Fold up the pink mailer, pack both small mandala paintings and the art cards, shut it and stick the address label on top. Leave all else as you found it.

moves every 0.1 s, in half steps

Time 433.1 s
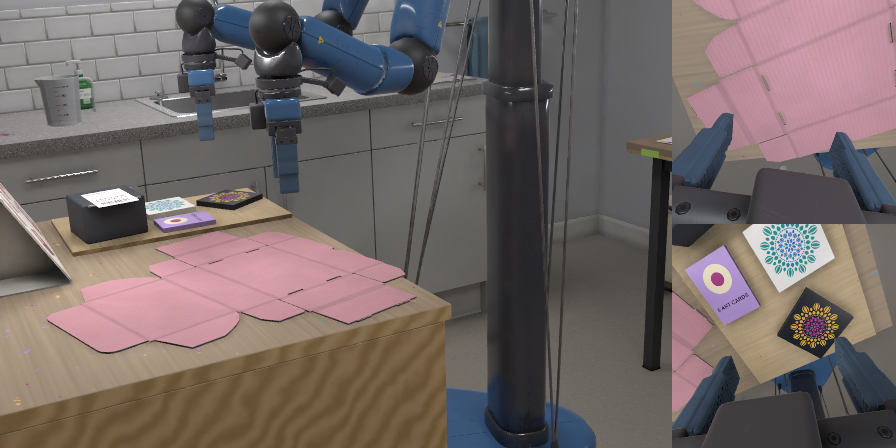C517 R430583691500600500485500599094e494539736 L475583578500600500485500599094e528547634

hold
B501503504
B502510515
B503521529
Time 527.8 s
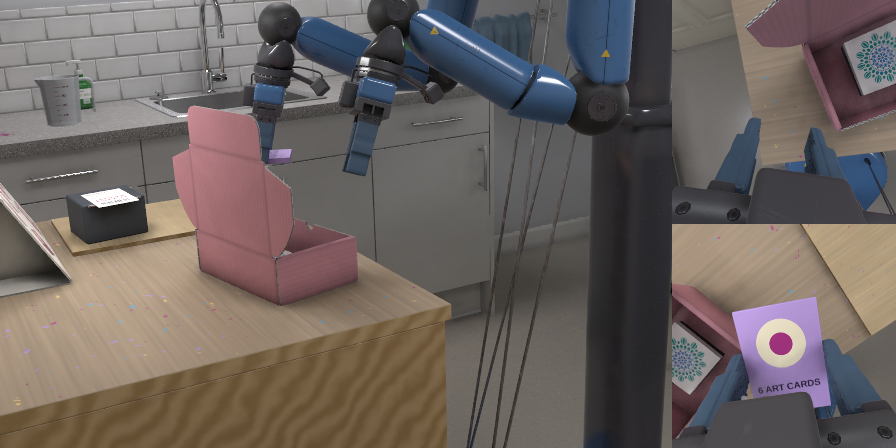C517 R461585639479598500500500600072e543553669 L501576562471593477491521597044e589557573

R504512463500484500500
R509522419500468500500
R514524402500462500500
R514524402500462500500
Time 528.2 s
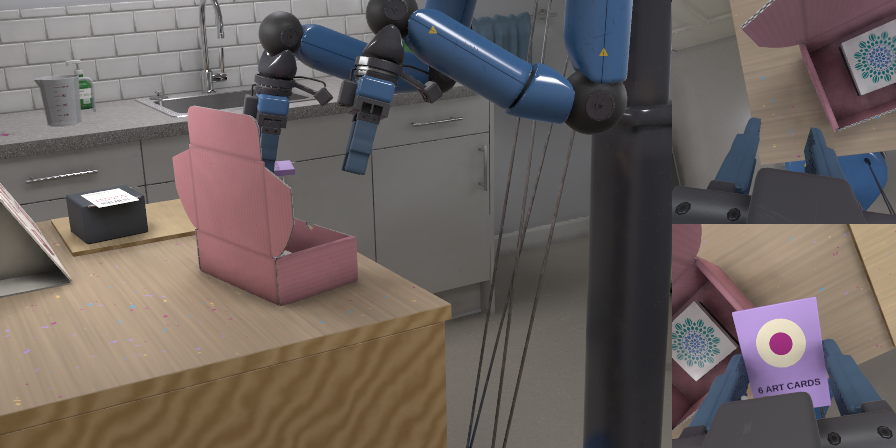C517 R463589626480598497481499598072e542552665 L500576563471593477491522597044e589557573

R513524403499462501500
R513524406497460500500
R512526407497460500500
R512528410499464499500
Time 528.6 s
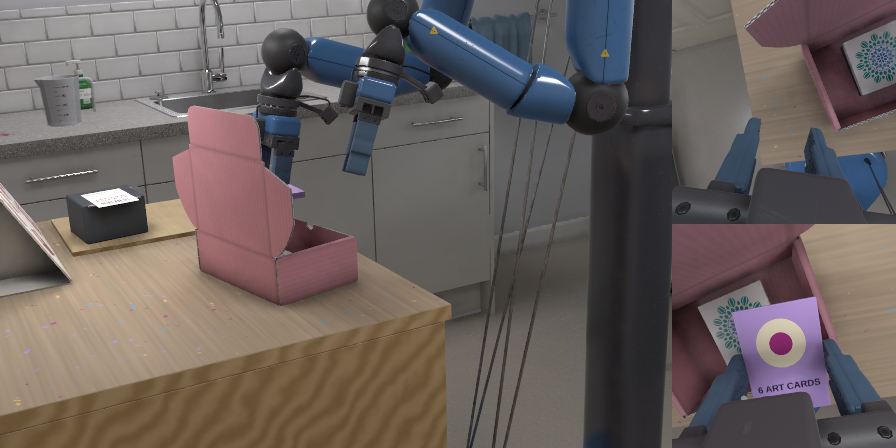C517 R465595604481598490453500588072e539550658 L501576562471593477491521597044e589557573

R508540423500470500500
R505556442499478501500
R500570467497488500500
R498572487
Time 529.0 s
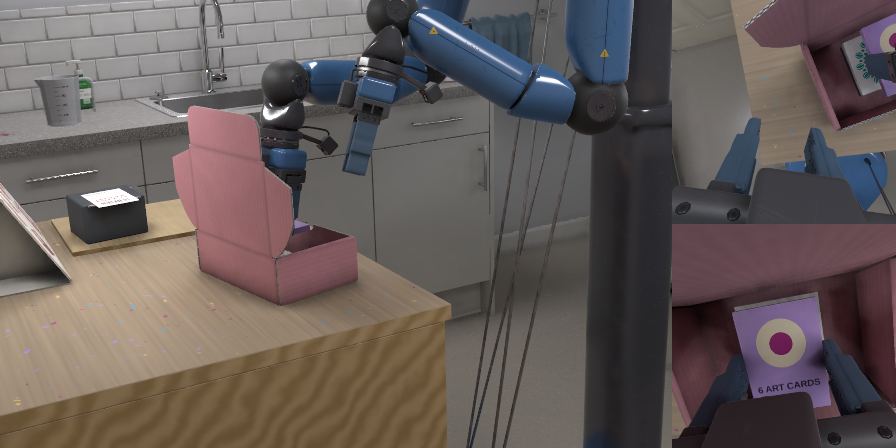C517 R466607591484598487438500579072e536547652 L500576562471593477491521597044e589557573

R497556500
R497534503500500500516
R500514503
hold
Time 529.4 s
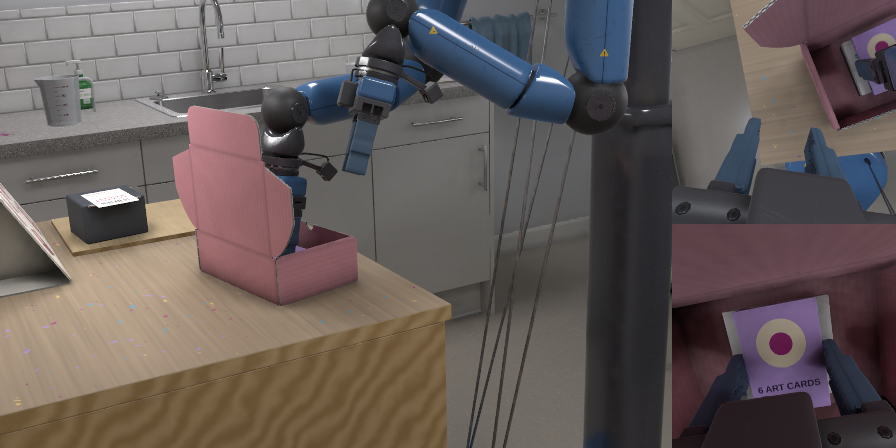C517 R466616591484598487438500579072e535547651 L500576563471593477491521597044e589557573

R500500500
hold
hold
hold
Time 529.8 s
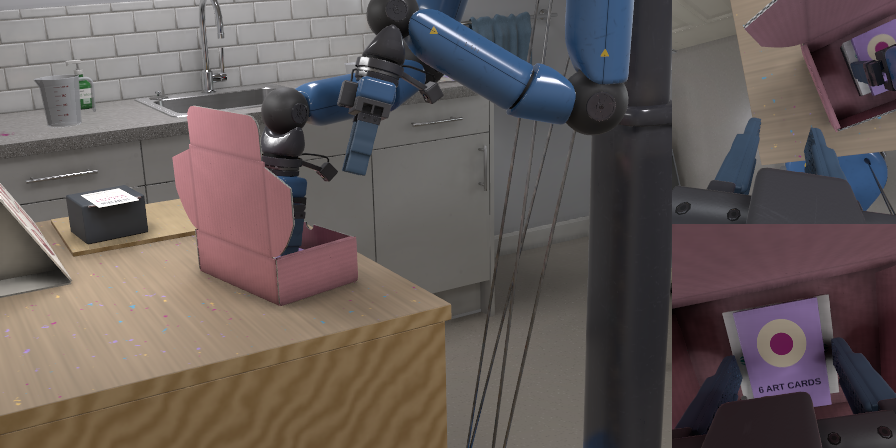C517 R466616591484598487438500579088e534547651 L500576562471593477491521597044e589557573

hold
R500454503 L488494495494516497500
R496408507500498503460 L477488490488532492500
R485398519503486506460 L474486487487538491500
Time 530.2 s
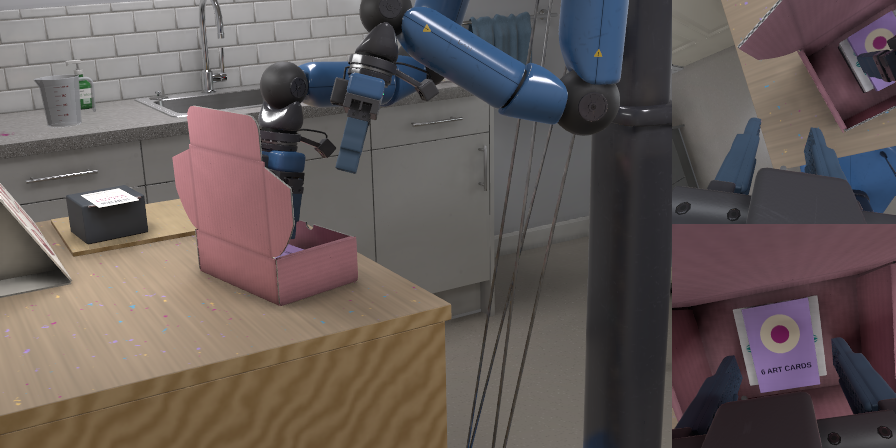C517 R465603592483598487437499577088e536547652 L497575561471593476507527596044e587557573

R475410534506470508460 L474486487487540491500
R461424554510450512500 L473488488487538491500
R448438572514434518500 L470486489487538491500
R443446578514426521471 L473486488485538492500
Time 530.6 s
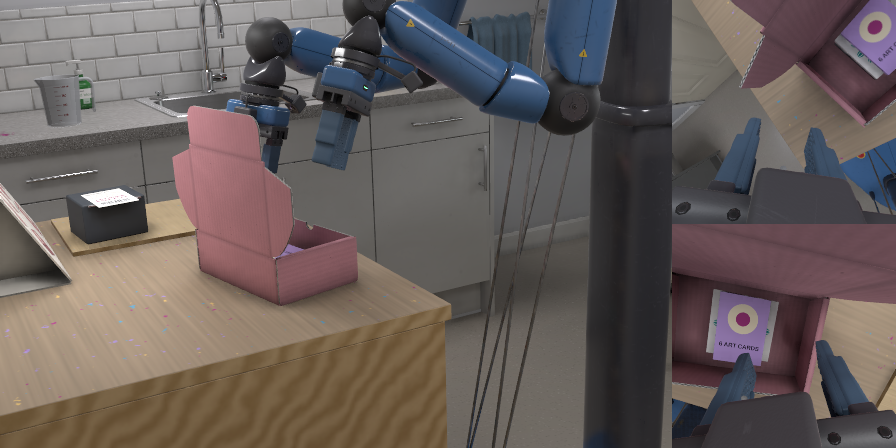C517 R456587605477596486412486545053e534548656 L491572558470592476537534586044e579556573

R444446573515424522500 L473486488485538492500
R445446560517422523500 L471486487487538491500
R444446544517420523500 L471488484487538491500
R441448520517418523500 L465490482488534492500
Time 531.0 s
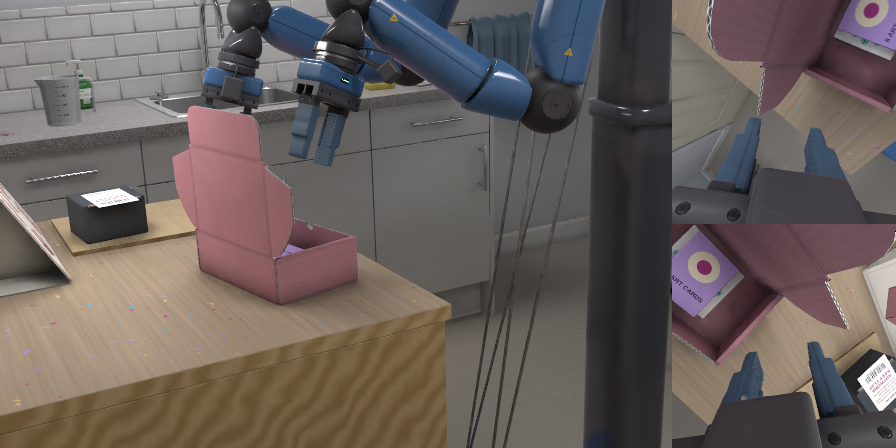C517 R443575617471594481407468485045e529547660 L484569555469592475562539568044e573555573

R440452497517420523500 L461492478490530493500
R434466472512436519500 L456496474493522496500
R431480453509454514500 L458500475496512499500
R455490467505476507500 L475500486497504500500
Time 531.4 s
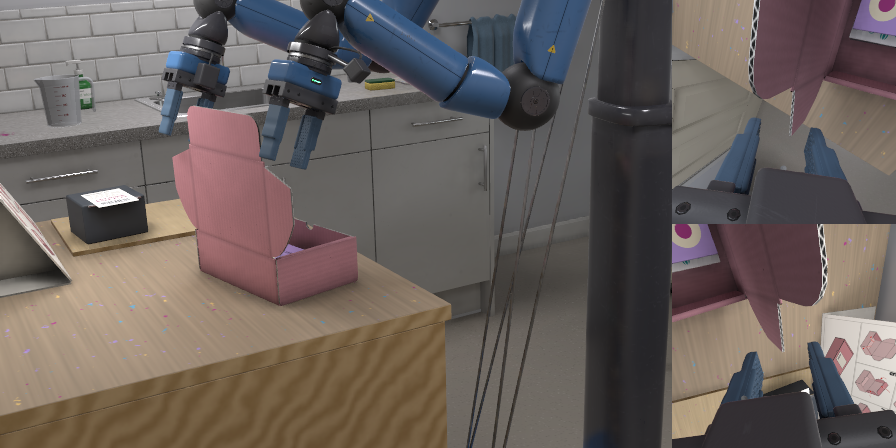C517 R429569610469592476427460444045e518540657 L475569550469592476572540557044e564553571

R485496486500492503500 L494498495
hold
hold
hold
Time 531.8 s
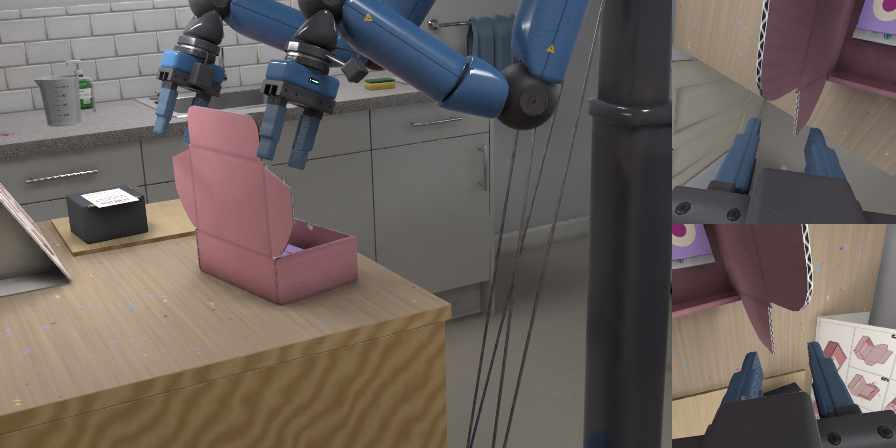C517 R429569610468591475428460444045e516539656 L475568550468592475572540557044e564553571

hold
L499502499
R500502497
hold
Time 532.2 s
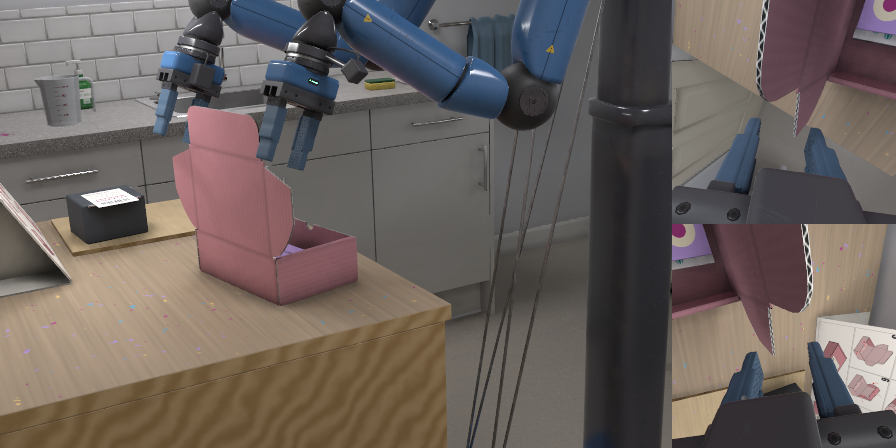C517 R428569609469591475428460444045e516539656 L475569549468592475572540557044e564553571

hold
hold
R504526501511500488485 L504526501509500487485
R507552504520500478479 L509552505519500477479
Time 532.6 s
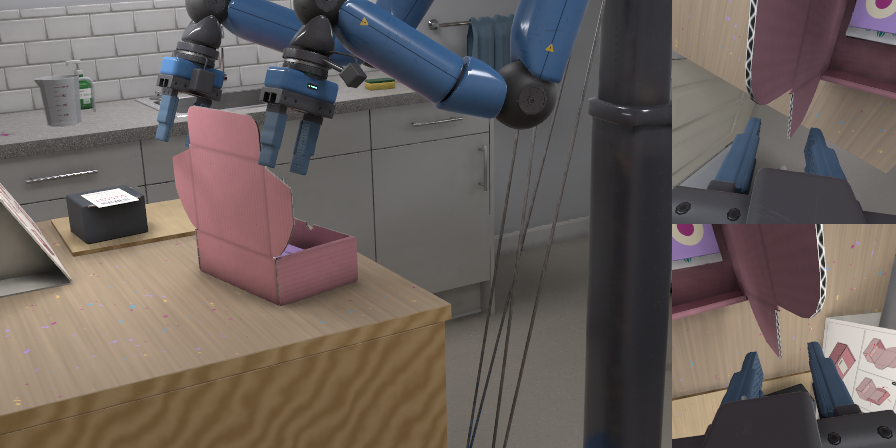C517 R430573610474594480426467442045e515538655 L476573550474595480574533558044e563553570

R510550507519500477500 L512552508519500477500
R512538511515500481460 L513540509515500481462
R510520509509500490460 L510520507508500488500
hold
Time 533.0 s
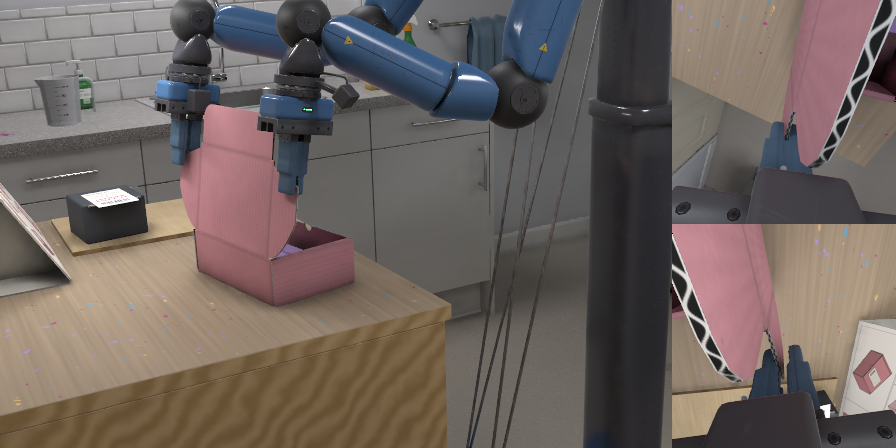C517 R431580611485598489423481439004e511534652 L478580551486598489577518561002e560552569

hold
R503498503497504500500 L503500503500496503500
R515502511492526500500 L513504512500474508500
R528506517484552499500 L525508523502448515500
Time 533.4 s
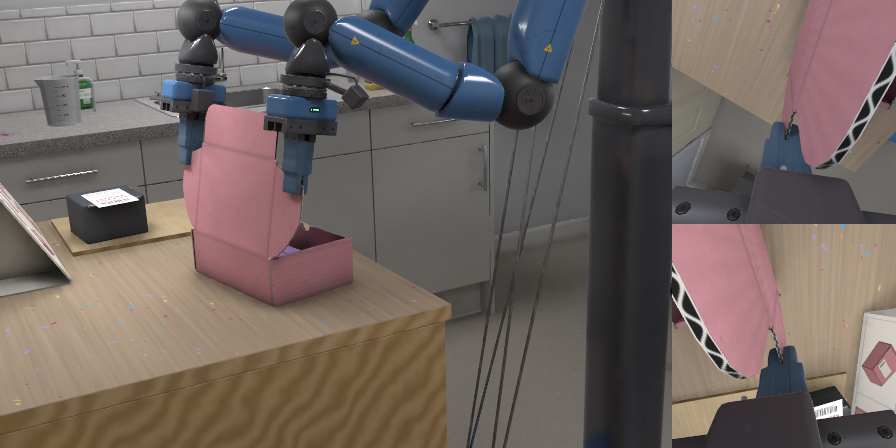C517 R434581613483598487415479451002e513536654 L480580553484598486567521571001e562552570

R539508520481574497500 L530508533508426518500
R546508518478588491500 L529508540514414518500
R549510509478594488500 L522510544518408519500
R544510499478596488500 L513514545519404520500
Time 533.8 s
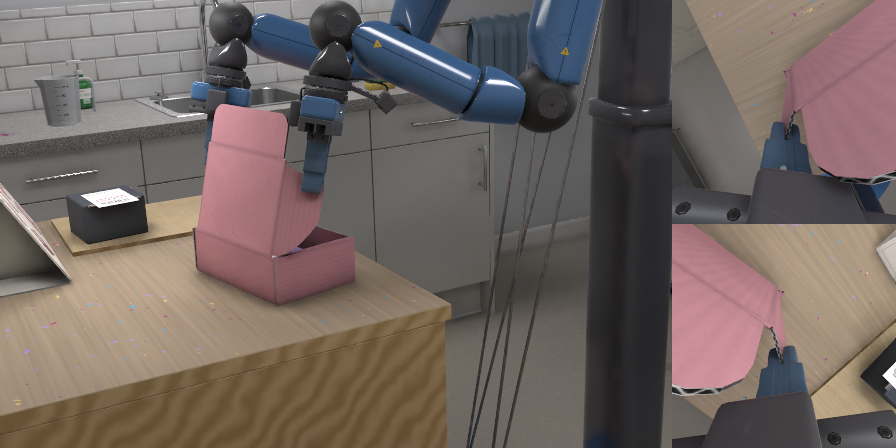C517 R444583616479596484403482518002e524544659 L486582562480596483505518598001e571555573

R541510491477596487500 L501512544519404520500
R538510486475594486500 L495510541519406520500
R532506480477584487500 L490508537518416519500
R526506483477570493500 L491508530514430521500
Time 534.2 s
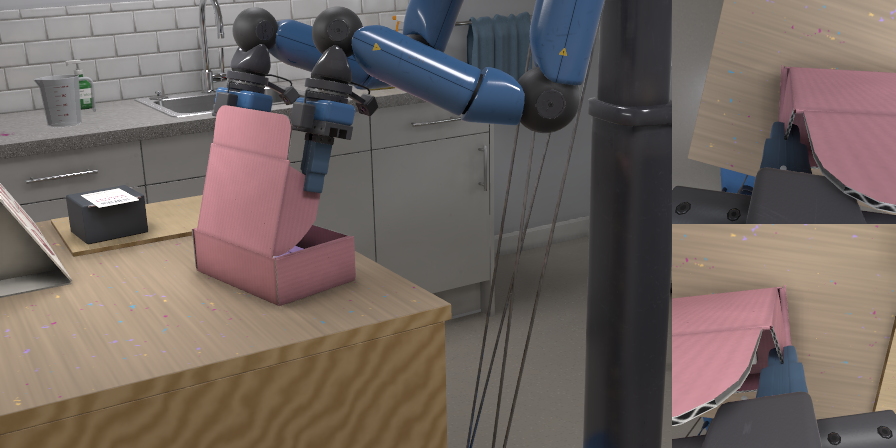C517 R451585612476595481435499576002e532548660 L484584570477595481441502581001e573555575

R524514498476540508500 L502518524498460526500
R522526512476514524500 L515528519483488530500
R523534519473500532500 L525536517475500534500
R523538519473496538500 L528542514470502535500
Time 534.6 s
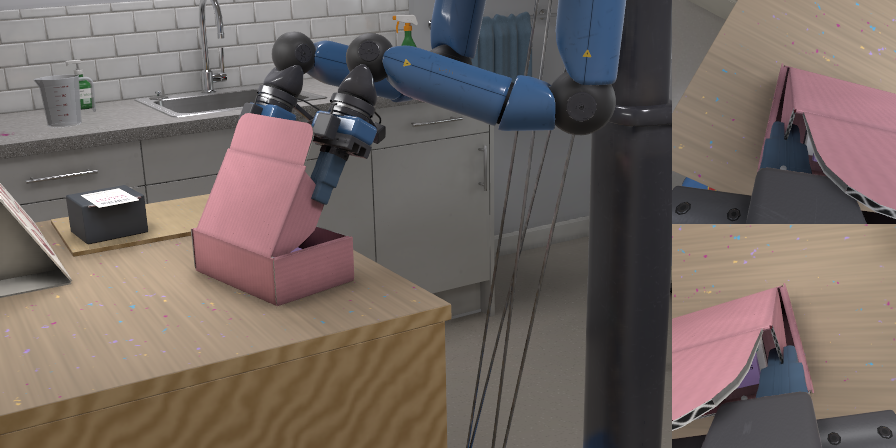C517 R456591614457583465443505582002e548555669 L487590575457583465433496574001e585557574

R519542518473496541500 L525546512469504537500
R515544514473496541500 L519548509468506535500
R507542510478496536500 L513546504469506531500
R503536508482496532500 L509540502473504527500
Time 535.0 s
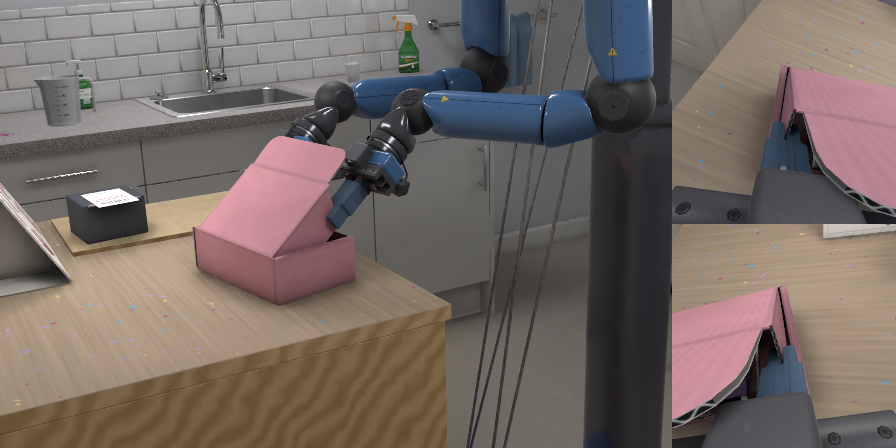C517 R459600617436559450439502579002e567557679 L491600576436559450437498578001e598556569

R502522507491498519500 L504524501484502515500
hold
hold
hold
hold
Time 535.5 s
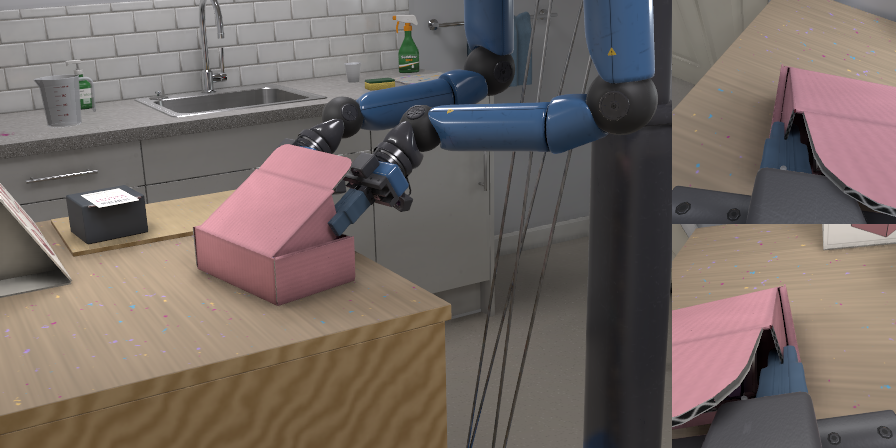C517 R459602618433553448439501579002e570557681 L491601577434554448438499578001e598556568

hold
R499498501
hold
hold
R499500501 L501504499500500500500
hold
R499500501500502497516 L501504499500500500516
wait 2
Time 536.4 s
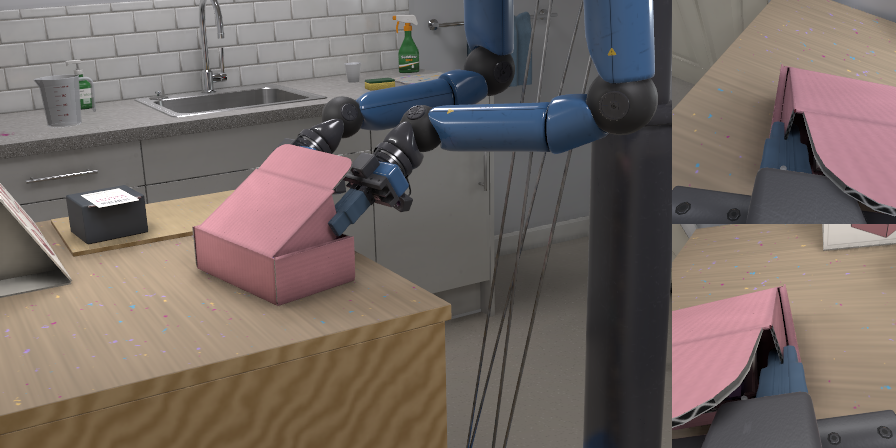C517 R459602618433553448439501579002e570557680 L491602577434554448437499578007e598556568

hold
R500500500500500500500
L500498500
R512490511 L510486512
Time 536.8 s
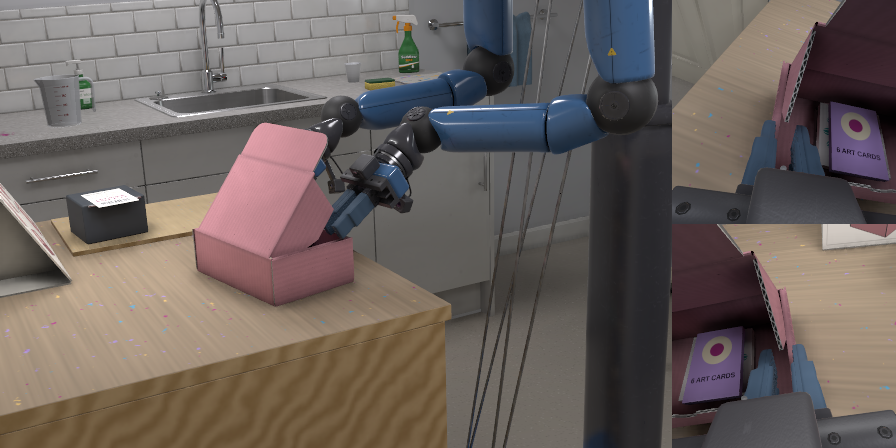C517 R459601618433554448439501579018e570557680 L491602577434554448438499578017e598556568

R531470531501498499500 L531468534501498499500
R541462538504496496540 L545458519505504494540
R541468524505498494540 L543460471512518490540
R537476513507500493540 L535464438518526486540
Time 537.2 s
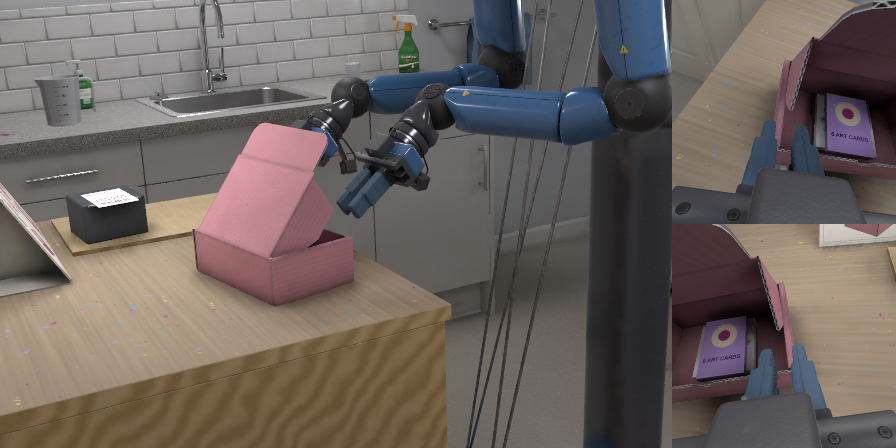C517 R466595624436557449438501578018e578556683 L499594578433559454442498581017e606554563

R533480506508498491540 L531466431518528486540
R530484506508498491540 L524470438516528488540
R524486506507500493531 L501476452518528486540
R523486507504500493500 L479478464518530486535
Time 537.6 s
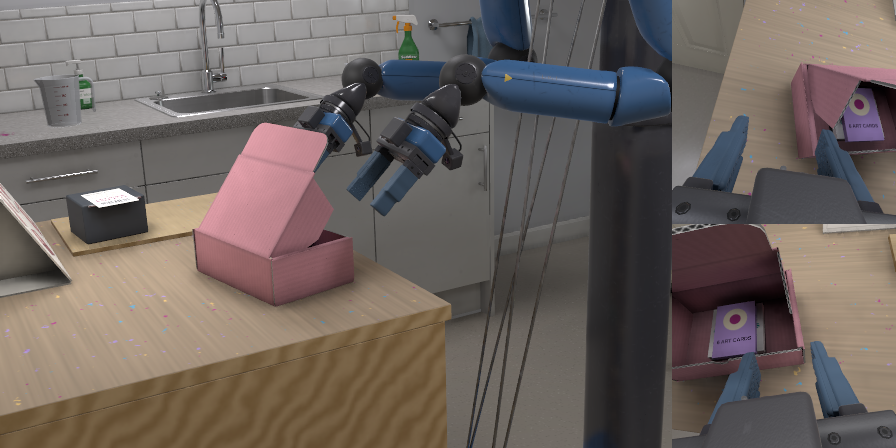C517 R473591625440564452437500578058e582555685 L504588564433571478460490591073e622550571

R520486508504500493500 L466478469519534485500
R524484503507500493500 L450480468523542481500
R532478497508498491500 L431480466529550478500
R532476489508498491500 L422480467532552477500
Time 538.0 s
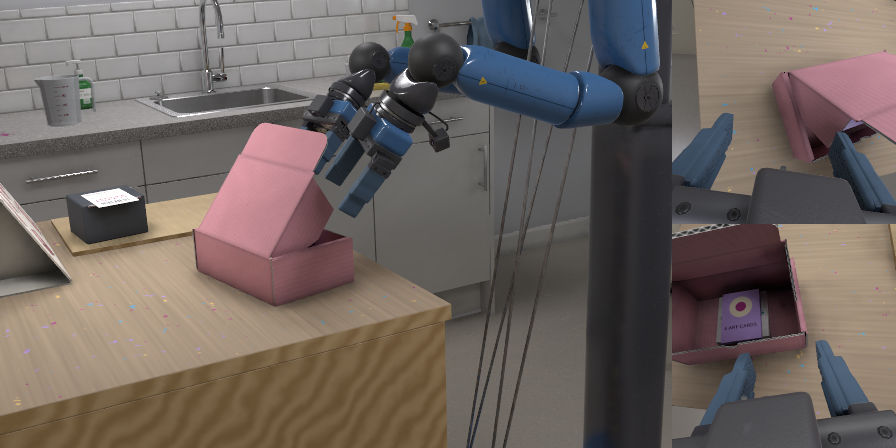C517 R479587627444569454437500578060e584554687 L493583557442581512487477596094e599556577

R528476482508500491500 L422478469532552477500
R524476476507500493500 L421482485530550476500
R521476474507500493500 L420486508526544478500
R520478472507500493500 L425496540518532484500
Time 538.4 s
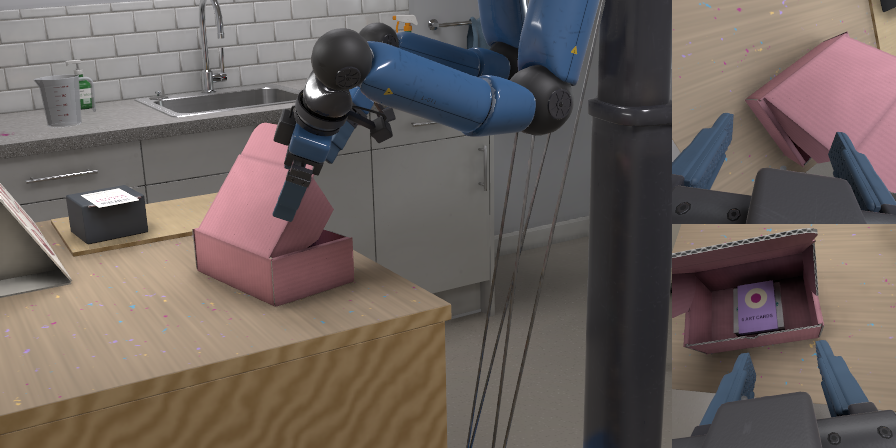C517 R485581622448575459437499578060e581555688 L475580554468581548517455588094e563552560

R520476472504500493500 L433508564512522490500
R520476472504500493500 L440516575510516493500
R521476471505500494500 L441518576508512494500
R520476469505498494500 L444526573507510495500
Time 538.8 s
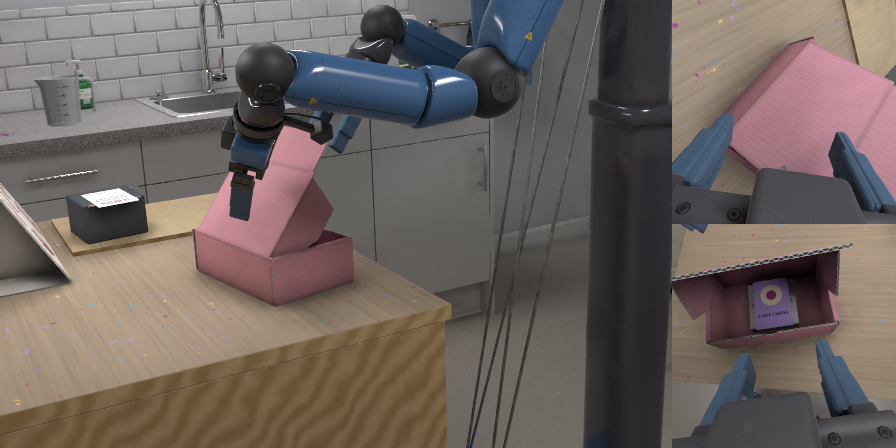C517 R489576615452579462437499578060e575556687 L461582569481578559525446580094e547545559

R518478468504498493500 L451536569506508497500
R514478467504500493500 L470552554503506497500
R507480466505500494500 L492568539
R493486466 L508570527
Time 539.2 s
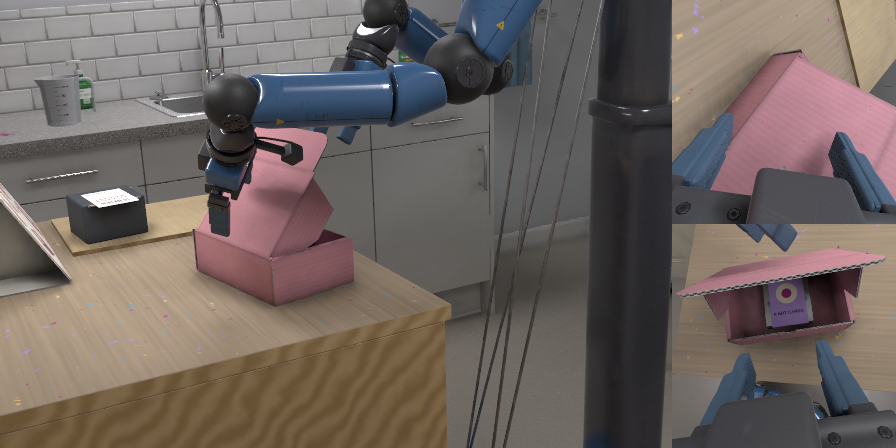C517 R492572608456583465437499578060e568557681 L453593581487577562528443577094e539541562

R480492471 L515560522
R484498482 L512536514
L506516505
R497500500
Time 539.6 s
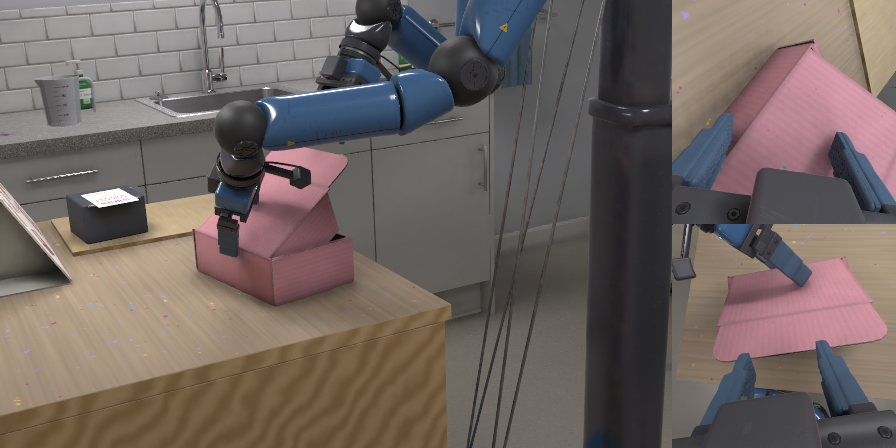C517 R489571604456583465437499578060e564557677 L455600584486577563528442577094e540542563

hold
R500500500500500497500
R500514497504504493500
R498532493508506491500
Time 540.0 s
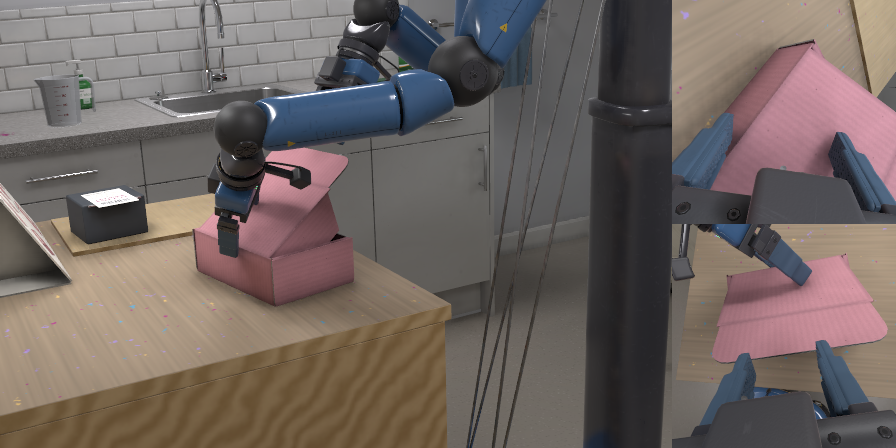C517 R489572604458584467438500578060e563557676 L455600584486577563528442577094e540542563

R506544497504504496500
R513548507497502503500
R513554512487500518500
R506558508477500531500
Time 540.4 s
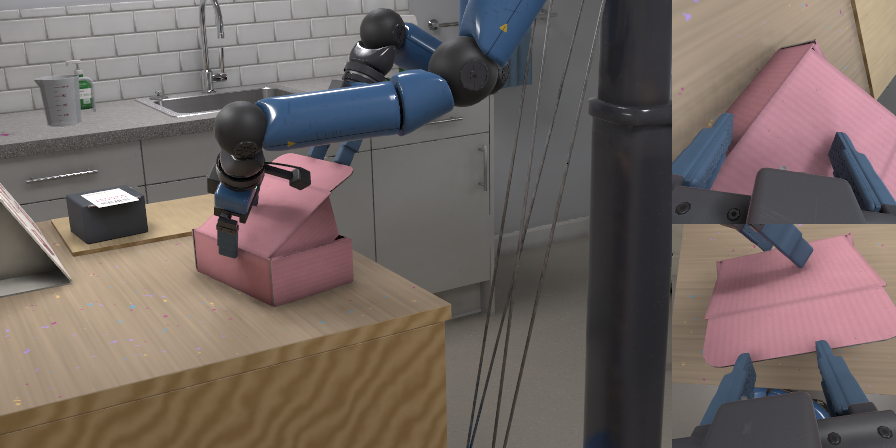C517 R491582604455582465439500579060e569557682 L455601584486577562529443577094e540542563

R496556499473500535500
R484554491475500534500
R475550483483500522500
R472544477492500512500
